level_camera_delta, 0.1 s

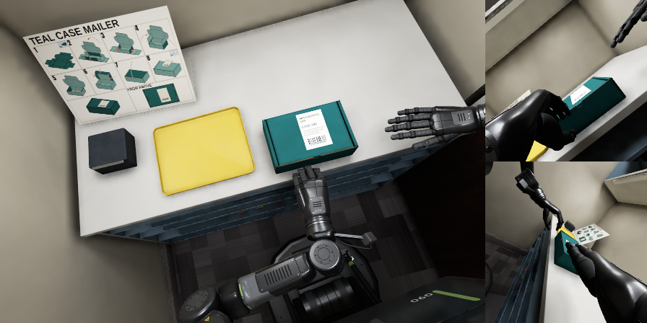R 399 755 302, -34 94 1, -94 -34 2, 30, tips 55 104 75, 27 144 97, 4 153 102, -18 145 98, -40 122 85. L 111 765 201, -6 80 60, 8 60 -80, 28, tips 15 -26 125, 21 -68 125, 4 -68 125, -12 -68 122, -27 -71 109. Base. Camera 1704, -10 94 32, 99 10 0

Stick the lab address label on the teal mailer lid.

R500500500500500500499t500500500i500500500m501500500r500500500l500500500 L457474489498504500506t500502500i500498500m500498500r500497500l500498500 B500500500
